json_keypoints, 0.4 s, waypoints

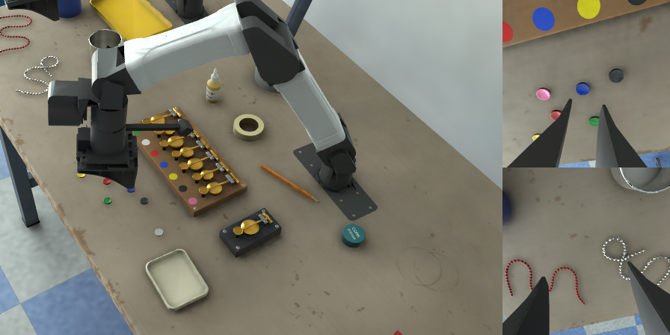R 399 -296 835, -1 1 -100, 1 100 1, 75. L 423 150 760, 9 -4 -99, 38 93 0, 27. Camera 713 864 1676, -41 -52 -75, -85 52 10
{"right": {"points": [400.3, -296.6, 954.8, 398.1, -343.4, 834.5, 399.4, -248.4, 835.1]}, "left": {"points": [412.0, 154.7, 879.6, 431.9, 171.9, 760.2, 414.0, 128.0, 760.3]}}

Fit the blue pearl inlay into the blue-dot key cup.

{"left": {"points": [411.6, 148.9, 851.9, 431.5, 166.1, 732.4, 412.7, 122.7, 732.4]}}
